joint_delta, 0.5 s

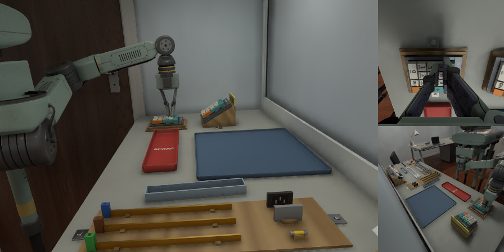R joints -99 106 78 88 74 101 -79, 549 426 50, 1 1 -100, 100 -6 1, 6. Torso joints 505. Base. Camera 561 -579 288, 5 96 -29, 100 -7 -6

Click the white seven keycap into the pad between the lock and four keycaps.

R503515491488486516503540 T499 B500500500
